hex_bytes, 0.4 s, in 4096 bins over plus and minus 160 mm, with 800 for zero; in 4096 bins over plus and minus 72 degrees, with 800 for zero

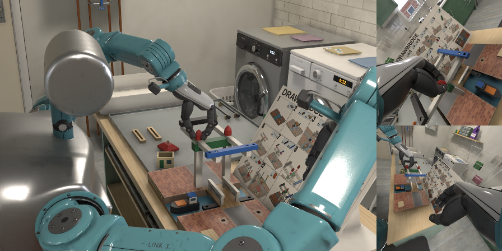R 217 381 710, -35 93 15, 40 0 92, 32, tips 15 23 124, 21 70 125, 4 70 125. L 30 486 1084, -1 100 1, -100 -1 1, 11, tips 16 -34 124, 21 -61 125, 4 -59 125. Base. Camera 673, 0 39 92, 100 -1 0

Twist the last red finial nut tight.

800800800800800800AB08008008008008008008008008007EE7F98038047EFD06FFF800800800800800800800800800800800800
